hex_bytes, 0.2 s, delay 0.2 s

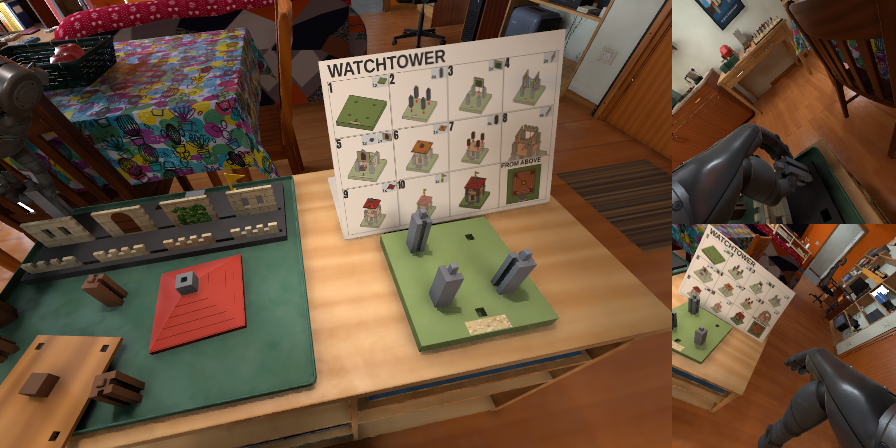R 471 114 102, 0 100 0, -5 0 100, 96, tips 15 -12 123, 21 106 124, 4 106 125, -13 107 122, -28 104 102. L -578 321 397, 0 100 0, 98 0 18, 18, tips 15 -30 124, 24 -63 125, 6 -64 125, -10 -40 60, -21 -40 54. Base. Camera 421, -4 74 67, 100 6 0

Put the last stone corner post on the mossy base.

800800800800800800000800800800800800800800800800800800800800800800800800800800800800F76800800800800800800800800800800800800800800800800800800
